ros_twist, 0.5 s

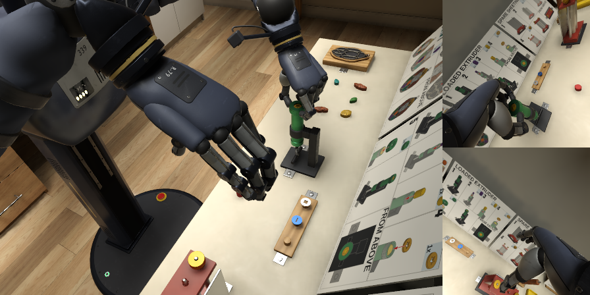R 577 -189 1194, 0 0 -100, 100 0 0, 96, tips 15 -12 123, 21 106 124, 4 106 125, -13 107 122, -28 104 102. L 563 142 985, 0 0 -100, -79 62 0, 18, tips 22 -23 107, 17 -68 108, 6 -44 64, -10 -41 57, -22 -41 51. Camera 736 -402 1489, -41 56 -72, 88 45 -15

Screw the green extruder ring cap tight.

right_twist: {linear: {x: -0.001, y: 0.000, z: 0.000}, angular: {x: 0.00, y: 0.00, z: 0.00}}
right_gripper: {position: 0.096}
right_thumb: {thumb_x: 0.000, thumb_y: 0.000, thumb_z: 0.000}
right_index: {index_x: 0.000, index_y: 0.000, index_z: 0.000}
right_middle: {middle_x: 0.000, middle_y: 0.000, middle_z: 0.000}
right_ring: {ring_x: 0.000, ring_y: 0.000, ring_z: 0.000}
right_little: {little_x: 0.000, little_y: 0.000, little_z: 0.000}
left_twist: {linear: {x: 0.001, y: 0.000, z: 0.001}, angular: {x: 0.00, y: -0.01, z: -0.64}}
left_gripper: {position: 0.002}
left_thumb: {thumb_x: 0.000, thumb_y: -0.006, thumb_z: -0.005}
left_index: {index_x: 0.000, index_y: 0.005, index_z: -0.004}
left_middle: {middle_x: 0.000, middle_y: 0.000, middle_z: 0.000}
left_ring: {ring_x: -0.002, ring_y: -0.003, ring_z: -0.002}
left_little: {little_x: 0.000, little_y: 0.000, little_z: 0.000}
